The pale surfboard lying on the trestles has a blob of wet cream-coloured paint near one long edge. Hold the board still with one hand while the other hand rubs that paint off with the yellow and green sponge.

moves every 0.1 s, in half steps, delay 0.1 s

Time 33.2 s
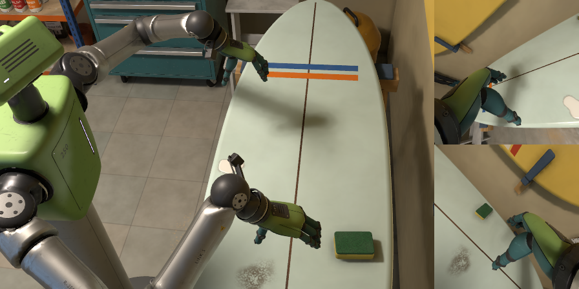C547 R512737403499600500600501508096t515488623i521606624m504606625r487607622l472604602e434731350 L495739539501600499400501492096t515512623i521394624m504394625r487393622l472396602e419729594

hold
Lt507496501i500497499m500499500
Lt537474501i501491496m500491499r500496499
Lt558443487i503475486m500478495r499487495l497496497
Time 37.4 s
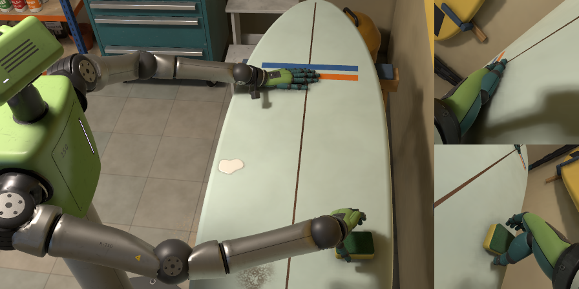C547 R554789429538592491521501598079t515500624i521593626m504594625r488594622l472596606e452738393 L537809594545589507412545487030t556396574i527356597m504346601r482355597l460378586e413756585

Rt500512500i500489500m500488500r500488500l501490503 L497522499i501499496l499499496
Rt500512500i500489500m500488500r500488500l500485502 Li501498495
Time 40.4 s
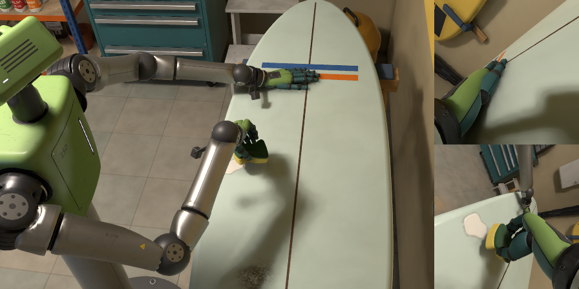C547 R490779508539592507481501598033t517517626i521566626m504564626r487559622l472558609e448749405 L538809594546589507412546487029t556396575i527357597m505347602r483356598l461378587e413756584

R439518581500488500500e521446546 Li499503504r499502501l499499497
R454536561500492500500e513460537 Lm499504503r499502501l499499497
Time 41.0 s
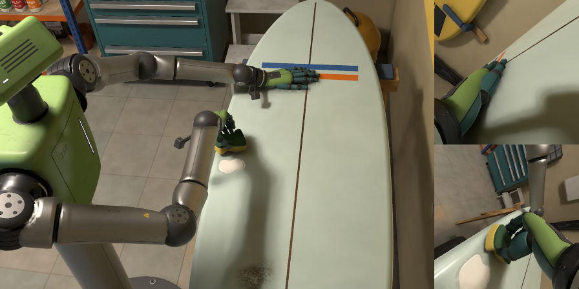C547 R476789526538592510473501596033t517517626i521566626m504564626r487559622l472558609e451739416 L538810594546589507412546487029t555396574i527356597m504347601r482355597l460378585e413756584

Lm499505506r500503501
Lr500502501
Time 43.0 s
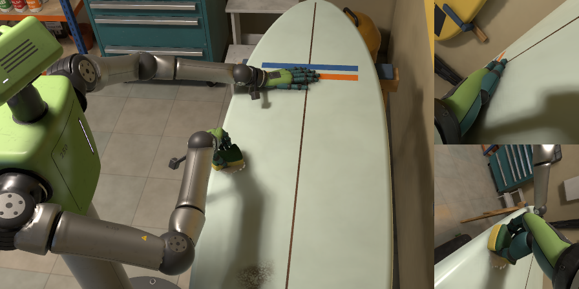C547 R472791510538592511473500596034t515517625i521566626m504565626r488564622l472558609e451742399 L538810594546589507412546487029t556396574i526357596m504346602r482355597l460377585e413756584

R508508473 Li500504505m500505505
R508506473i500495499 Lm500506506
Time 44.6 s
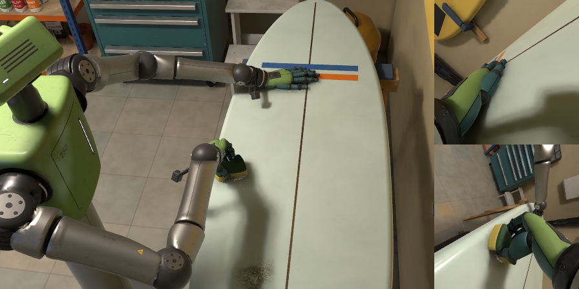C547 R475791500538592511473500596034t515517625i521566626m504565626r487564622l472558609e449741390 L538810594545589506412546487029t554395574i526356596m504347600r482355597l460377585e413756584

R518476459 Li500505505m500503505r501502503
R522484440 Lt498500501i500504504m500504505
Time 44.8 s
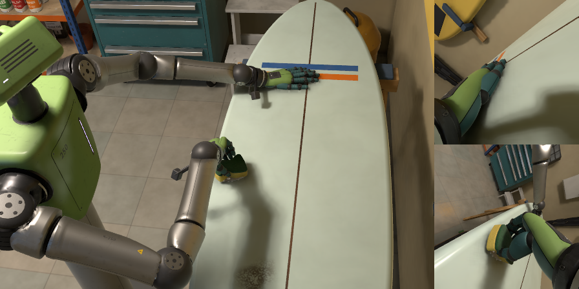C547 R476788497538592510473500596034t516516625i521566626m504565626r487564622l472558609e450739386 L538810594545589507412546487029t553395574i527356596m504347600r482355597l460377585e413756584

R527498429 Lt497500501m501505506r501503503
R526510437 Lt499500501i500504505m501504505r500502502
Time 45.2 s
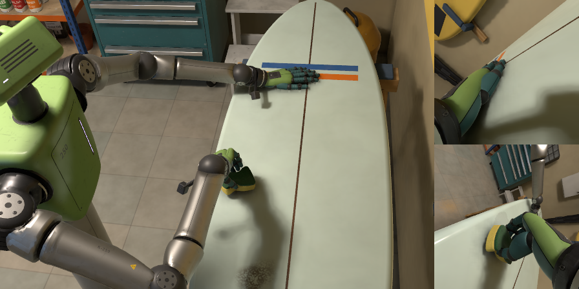C547 R480787484538592511473500596034t516516626i521566626m504565626r487564622l472558609e447738376 L538810594545589507412546487028t552395574i527356596m504347601r482355597l461377585e413756584

R504526495 Lt498500501i500504504
R500520507 Li500504504m501504505
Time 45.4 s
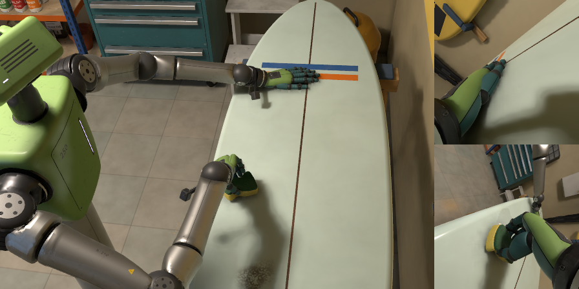C547 R481790482538592511473500596034t516517625i521566626m504565626r487564622l472558609e446740375 L538810594545589507412546487028t552395574i527356597m504347602r482355597l461377585e413756584

R498514516
R496510522 Li500505505r501502502
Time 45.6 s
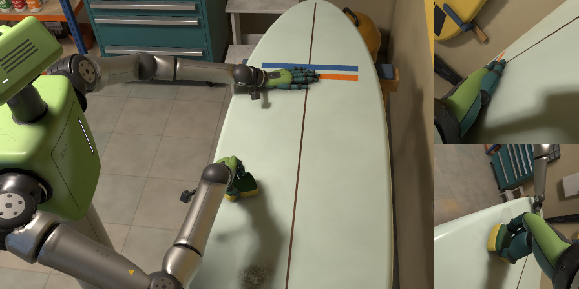C547 R481791482538592511473500596034t515516625i521566626m504565626r487564622l472558609e446740375 L538810594545589507412546487028t552395574i527356597m504346602r482355597l461377585e413756584

R493506529
R492506532500500500500 Lm501504504r500501501
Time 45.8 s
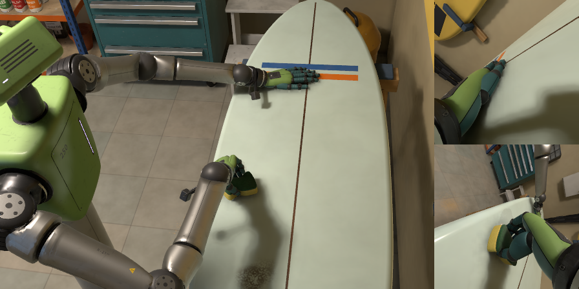C547 R481792484538592510473500596035t515515625i521565626m504565626r487564622l472558609e446741377 L538810594546589507412546487028t551395574i527357597m504346602r482355597l461377585e413756584

R492506532e509500525 Lr500502501
R492506532 Lr500502502
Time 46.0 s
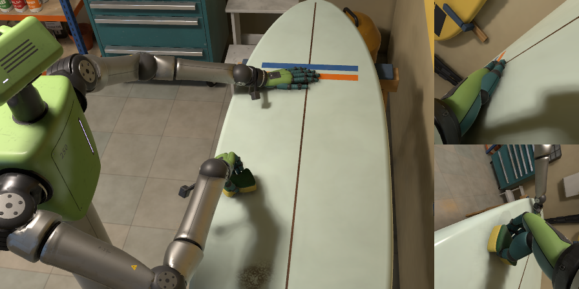C547 R480792487538592510473500596035t515515625i521565626m504565626r487564622l472558609e447741379 L538810594546589507412546487028t552395574i527357597m504346602r482355597l461377585e413756584

R493506533 Lt498500500r501503503
R491506537
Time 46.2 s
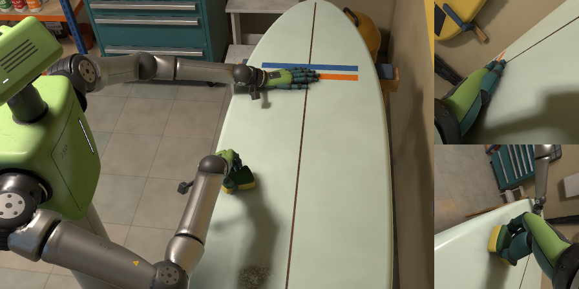C547 R479792490538592510473500596035t514515625i521565626m504565626r487564622l472558609e448741382 L538810594545589507412546487028t552395574i527357596m504346602r482355597l461377585e413756584

R489504545 Li500505506m501504505
R490504550 Lt499500501
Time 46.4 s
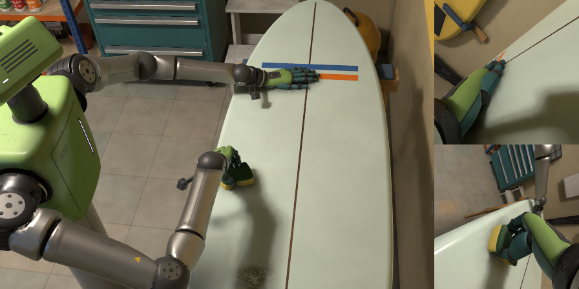C547 R478792494538592510473500596035t514515625i521565626m504565626r487564622l472558609e448741385 L538810594545589507412546487028t550395574i527357597m504346602r483355597l461377585e413756584

R493506555 Lr500503503
R497506557
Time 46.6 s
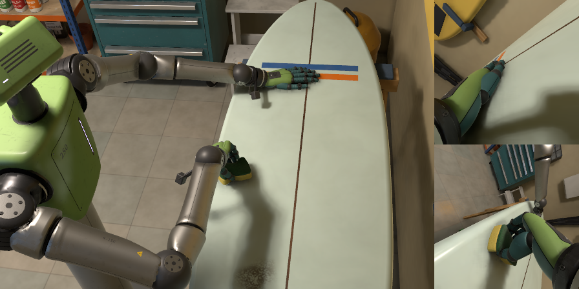C547 R477792499538592510473501596035t514515625i521565626m504565626r487564622l472558609e449742389 L538810594545589507412546487028t550395574i527356597m505346602r483355597l461377585e413756584

R502506557 Lm500503504
R505504554
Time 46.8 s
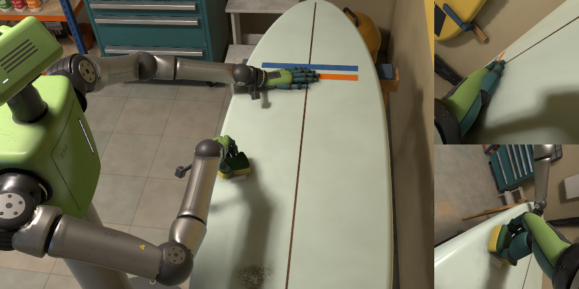C547 R477792504538592510473501596035t515515625i521565626m504565626r487564622l472558609e450742395 L538810594546589507412546487028t550395574i527356597m504346602r483355597l461377585e413756584

R506504549 Lt499500500i500505505m501505505r500503504
R505498537 Lm501507507
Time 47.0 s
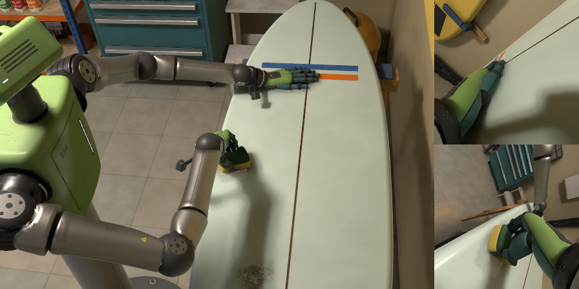C547 R477792510538592510473501596035t515515625i521565626m504565626r487564622l472558609e451742400 L538810594545589507412546487028t550395574i527356597m504346602r482355597l461377585e413756584

R503484527 Lm501506506
R504480528 Lm500503503r500503503
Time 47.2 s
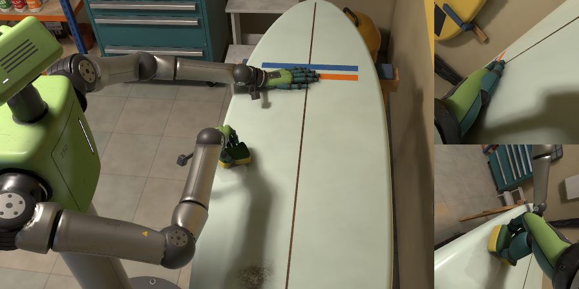C547 R478791514538592510473501596035t515515625i521565626m504565626r487564622l472558609e451742404 L538810594546589507412546487028t549394574i527357597m505346602r482355597l461377585e413756584

R508488538 Lm500504503
R508504538
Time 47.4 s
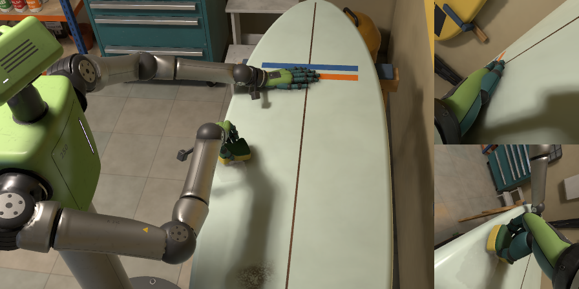C547 R478789517538592510473500596035t515515626i521566626m504565626r487564622l472558609e451741407 L538810594546589507412546487028t549394574i527357597m505346602r482355598l461377585e413756584

R505522526 Lm500504504
R506524508 Lm500505505
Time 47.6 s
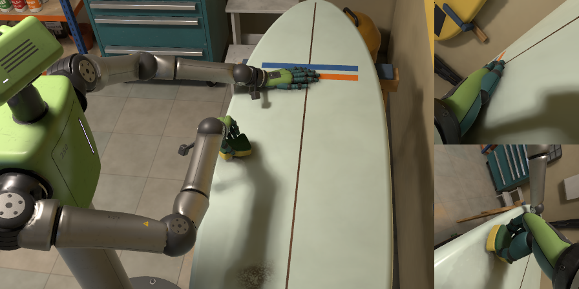C547 R479790522538592510473500596035t515515626i521566626m504565626r487564622l472558609e451742413 L538810594545589507412546487028t549394574i527357597m504347601r482355597l461377585e413756584

R507514488e501500490
R510510472
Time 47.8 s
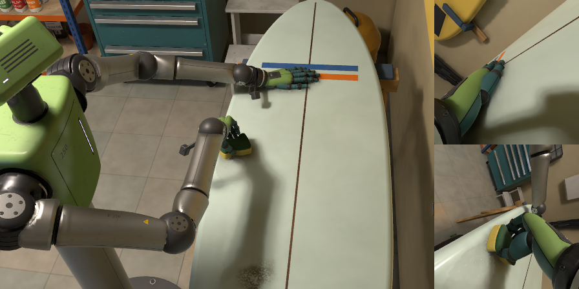C547 R479791522538592510473500596035t515515626i521566626m504565626r487564622l472558609e451742413 L538810594545589507412546487028t549394574i527357597m504347601r482355597l461377585e413756584

R514508460 Lm500505506
R516508456
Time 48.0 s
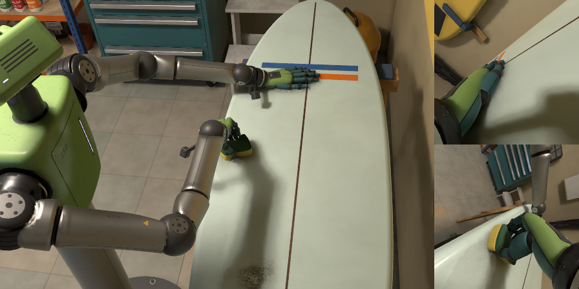C547 R480791520538592511473500596034t515517625i521566626m504565626r487564622l472558609e451741410 L538810594545589506412546487028t549394574i527357597m504347601r482355597l461377585e413756584

R513508455
R511506466 Lm500505506
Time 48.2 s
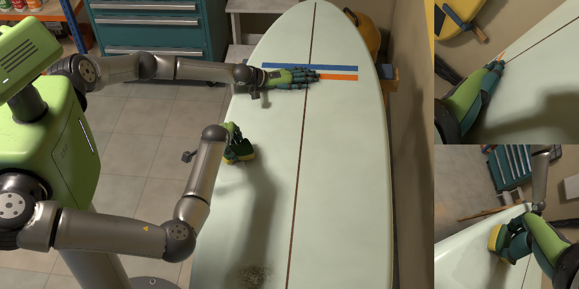C547 R481791515538592511473500596034t515517625i521566626m504565626r487565622l472558609e451741406 L538810594545589507412546487028t549394574i527357597m504347601r482355597l461377585e413756584

R507506481 Lm500504505
hold
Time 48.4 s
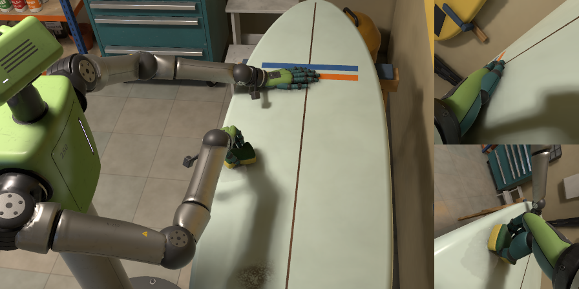C547 R482791512538592511473500596034t515517625i521566626m504565626r487565622l472558609e451742403 L538810594545589507412546487028t549394574i527357597m504347602r482355597l461377585e413756584

Li499505506
hold
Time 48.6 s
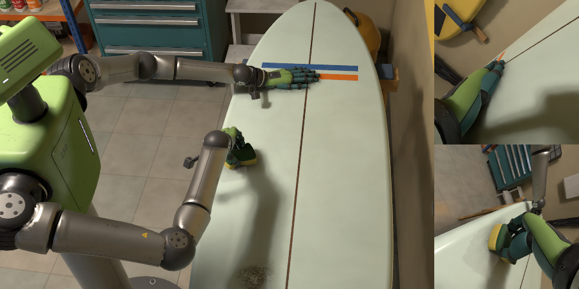C547 R482791511538592511473500596034t515517625i521566626m504565626r487565622l472558609e451742402 L538810594545589507412546487028t549394574i527357597m504346602r482355597l461377585e413756584

hold
Li500504505m500505505r500503504
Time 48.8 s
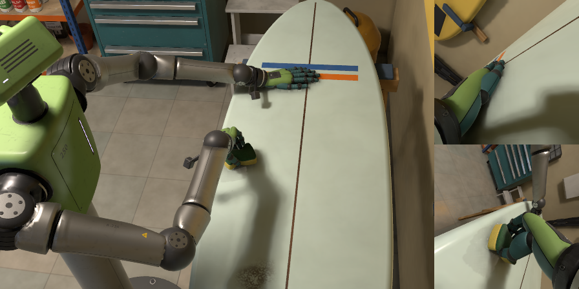C547 R482791511538592511473500596034t515517625i521566626m504565626r487565622l472558609e451742402 L538810594545589507412546487028t549394574i527356597m504346602r482355597l461377585e413756584

Li500504504
Li499506506
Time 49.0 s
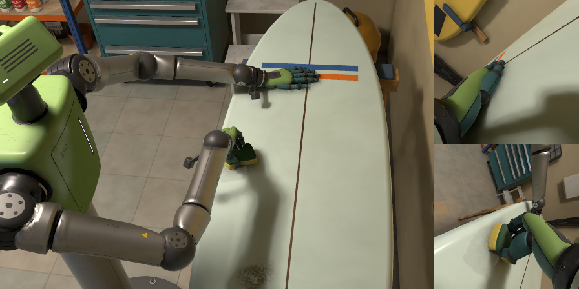C547 R482791511538592511473500596034t515517625i521566626m504565626r487565622l472558609e451742402 L538810594545589507412546487028t549394574i527356597m504346602r482355597l461377585e413756584

Lr500502503
Li500505505r500502502
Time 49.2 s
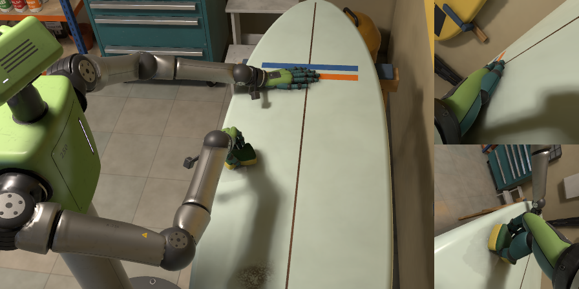C547 R482791511538592511473500596034t515517625i521566626m504565626r487565622l472558609e451742402 L538810594546589507412546487028t549394574i527357597m504347602r482355598l461377585e413756584

hold
Lr500503503
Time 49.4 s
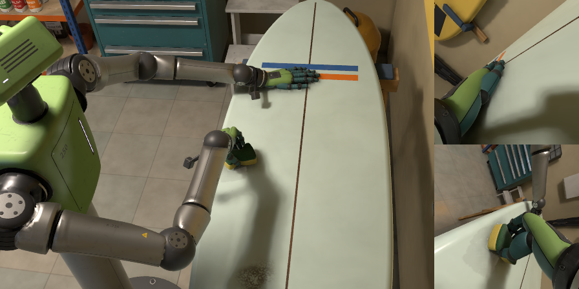C547 R482791511538592511473500596034t515517625i521566626m504565626r487565622l472558609e451742402 L538810594546589507412546487028t549394574i527357597m504347602r482355598l461377585e413756584

Lr500502503
Lr500503503
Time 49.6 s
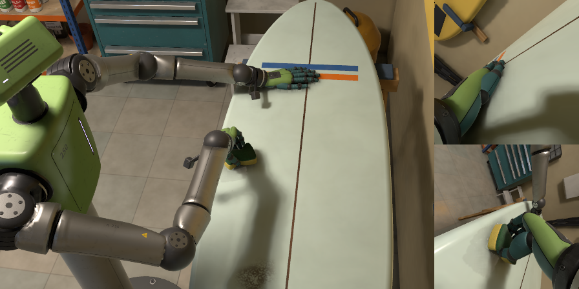C547 R482791511538592511473500596034t515517625i521566626m504565626r487565622l472558609e451742402 L538810594546589507412546487028t549394574i527357597m504347602r482355597l461377585e413756584

hold
Lr500504504
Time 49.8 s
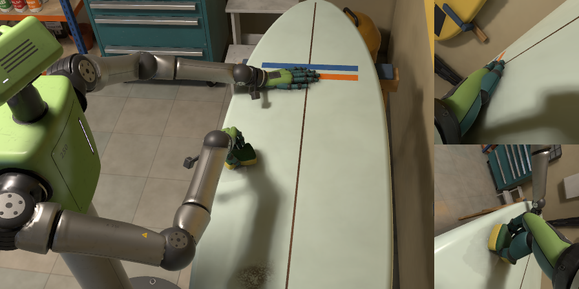C547 R482791511538592511473500596034t515517625i521566626m504565626r487565622l472558609e451742402 L538810594545589507412546487028t549394574i527357597m504347602r482355598l461377585e413756584

Lr500503503
Lm500505506
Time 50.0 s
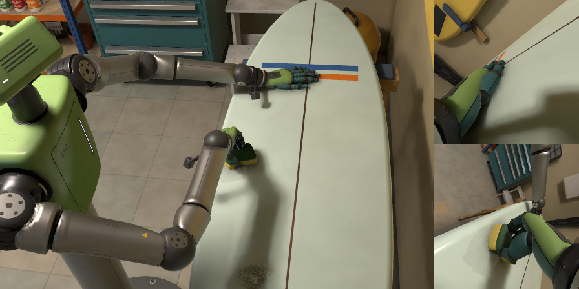C547 R482791511538592511473500596034t515517625i521566626m504565626r487565622l472558609e451742402 L538810594545589507412546487028t549394574i527357597m504347602r482355597l461377585e413756584

hold
hold
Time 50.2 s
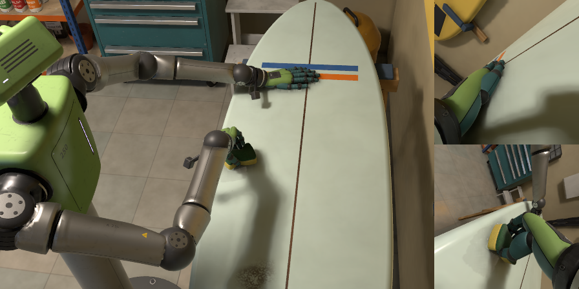C547 R482791511538592511473500596034t515517625i521566626m504565626r487565622l472558609e451742402 L538810594545589507412546487028t549394574i527357597m504346602r482355597l461377585e413756584

hold
Lm500504505
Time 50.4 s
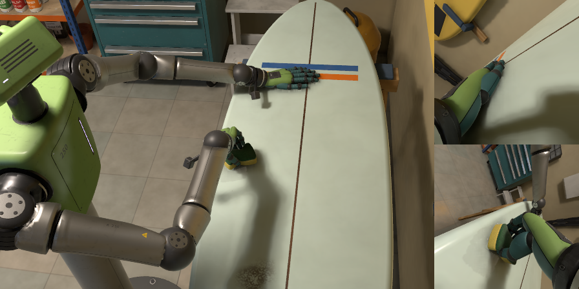C547 R482791511538592511473500596034t515517625i521566626m504565626r487565622l472558609e451742402 L538810594546589507412546487028t549394574i527357597m504346602r482355597l461377585e413756584

hold
Li499504505m500505506
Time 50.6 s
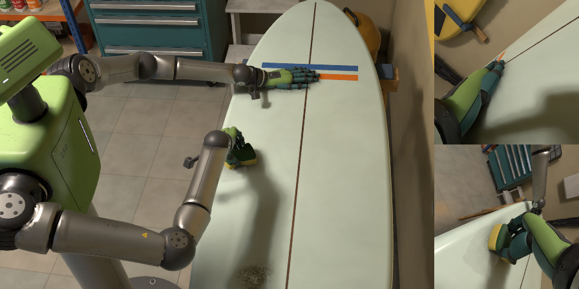C547 R482791511538592511473500596034t515517625i521566626m504565626r487565622l472558609e451742402 L538810594546589507412546487028t549394574i527357597m504346602r482355597l461377585e413756584

Lm500508508
Lm500505505
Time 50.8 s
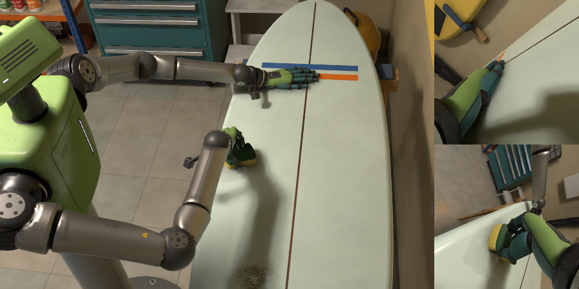C547 R482791511538592511473500596034t515517625i521566626m504565626r487565622l472558609e451742402 L538810594546589507412546487028t549394574i527356597m504346602r482355597l461377585e413756584

Li500503504m500508507
Li500503503m500505504
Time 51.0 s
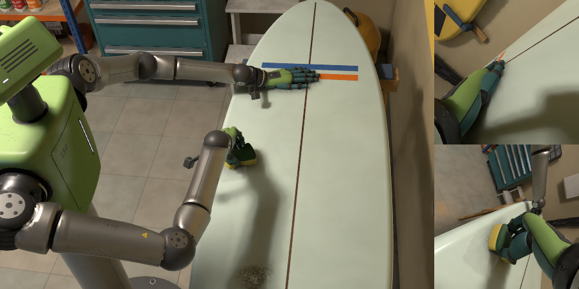C547 R482791511538592511473500596034t515517625i521566626m504565626r487565622l472558609e451742402 L538810594546589507412546487028t549394574i527356597m504347602r482355597l461377585e413756584

Li500504504
Lm500505505
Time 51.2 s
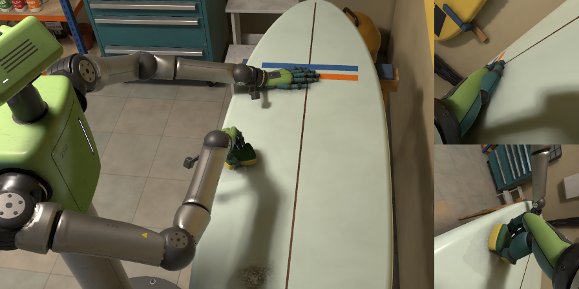C547 R482791511538592511473500596034t515517625i521566626m504565626r487565622l472558609e451742402 L538810594546589507412546487028t549394574i527356597m504347602r482355597l461377585e413756584

Lm500506506
Li500503503r500502503
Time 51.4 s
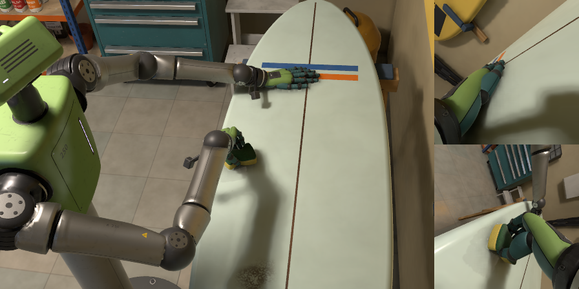C547 R482791511538592511473500596034t515517625i521566626m504565626r487565622l472558609e451742402 L538809594546589507412546487027t549394574i526357597m504347602r482355598l461377585e413756584

Li500503503
Lm500506506
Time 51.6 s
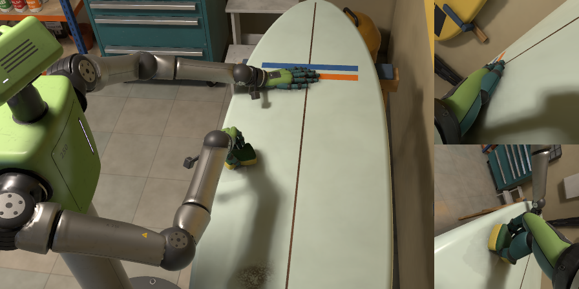C547 R482791511538592511473500596034t515517625i521566626m504565626r487565622l472558609e451742402 L538809594546589507412546487027t549394574i526357598m504347602r482355598l461377585e413756584

Li500503502r500501501
Li500503501m500506507
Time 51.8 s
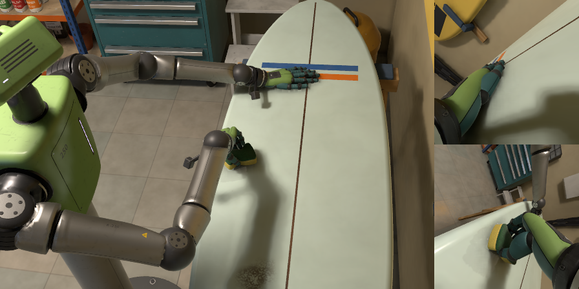C547 R482791511538592511473500596034t515517625i521566626m504565626r487565622l472558609e451742402 L538809594546589507412546487027t549394574i526357598m504347602r482355598l461377585e413756584

Li500502500
Li501501500m500506507r500502502
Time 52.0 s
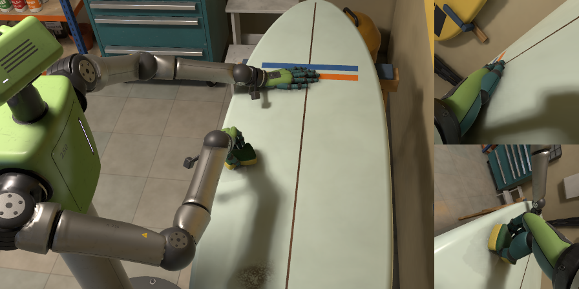C547 R482791511538592511473500596034t515517625i521566626m504565626r487565622l472558609e451742402 L538810594546589507412546487028t549394574i527356597m504347602r482355597l461377585e413756584

Li501501500m500505506
Li501500499
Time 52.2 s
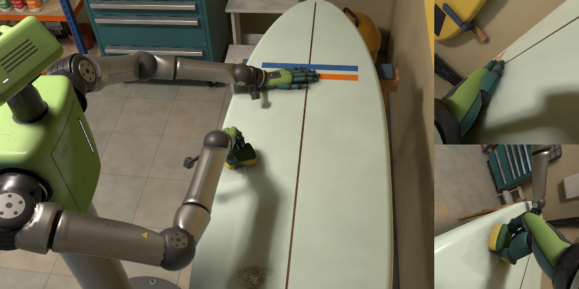C547 R482791511538592511473500596034t515517625i521566626m504565626r487565622l472558609e451742402 L538810594545589507412546487028t549394574i527356595m504346602r482355597l461377585e413756584

Li500501500r500503503
Li500499499
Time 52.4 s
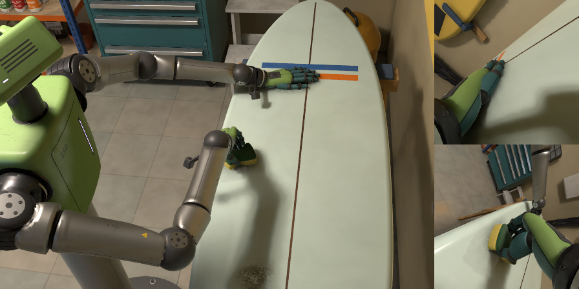C547 R482791511538592511473500596034t515517625i521566626m504565626r487565622l472558609e451742402 L538810594545589507412546487028t549394574i527356595m504346601r482354597l461377585e413756584

Li500503504
R503496498 Li500502503
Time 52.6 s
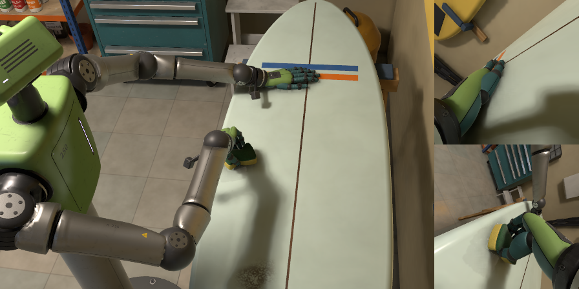C547 R482791511538592511473500596034t515517625i521566626m504565626r487565622l472558609e451742402 L538810594545589507412545487028t549394574i527356594m504346601r482355597l461377585e413756584

R503480498 Li500499500r500503504
R515456483498502501500 Li500499500
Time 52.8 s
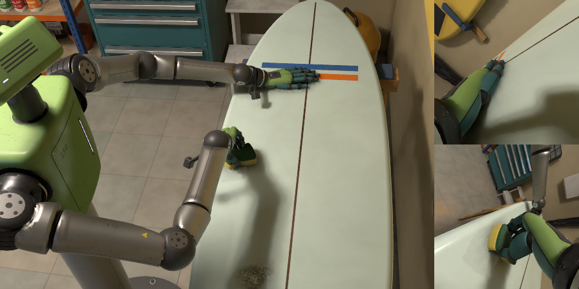C547 R482791511538592511473500596034t515517625i521566626m504565626r487564622l472558609e451741402 L538810594545589507412546487028t549394574i527356595m504346601r482355597l461377585e413756584

R532436465500506500500 Li500500501
R551450442500510500500 Li499502503
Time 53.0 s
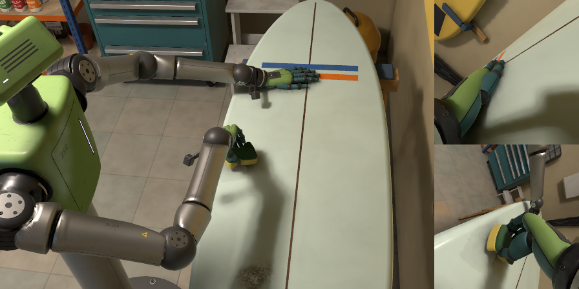C547 R484786509538592510473501596034t516516626i521566626m504565626r487564622l472558609e452739401 L538810594545589507412546487029t549394574i527355595m504346601r482354597l461377585e413756584

R565478428500512500500e500480450 Lr500503503
R571496419500514500500e496486450 Lt500500501
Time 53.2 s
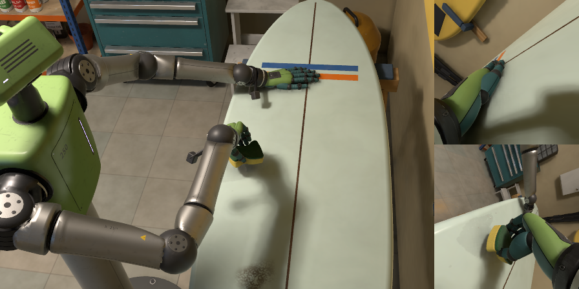C547 R491780501539592508478500598034t516516626i521566626m504565626r487564622l472558609e453735393 L538810594545589507412546487028t549394574i527356596m504346601r482355597l461377585e413756584

R571500419501516502500
R575502417498516501500 Lr501504504
